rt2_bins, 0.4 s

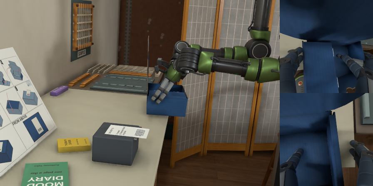R 480 -125 820, 37 -1 -93, 9 -100 4, 121, tips 0 -70 145, 12 68 147, -12 68 146. L 471 47 895, 50 -36 -79, -11 -93 36, 102, tips 0 51 145, 12 -68 147, -12 -67 147. Base. Camera 377 1386 1209, 13 -96 -24, -99 -14 6

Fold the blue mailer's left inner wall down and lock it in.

0 128 128 128 128 128 128 41 128 128 128 128 128 128 128 128 128 129 134 125 128 128 128 83 128 117 128 128 128 128 128 127 129 128 128 128
